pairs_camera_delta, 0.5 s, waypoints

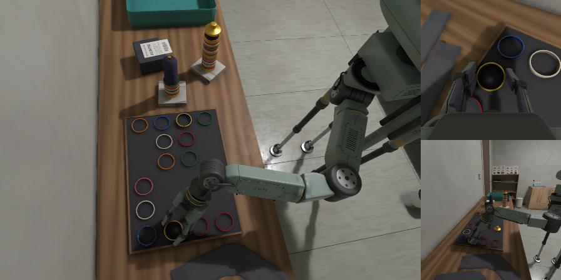R -115 278 755, -48 76 44, -69 -64 34, 59. Base. Camera 841, 9 -41 -91

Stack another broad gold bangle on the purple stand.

position x=+2 y=-31 z=-27 rotation rx=+0.1 ry=+0.3 rz=+0.4 grip=-3
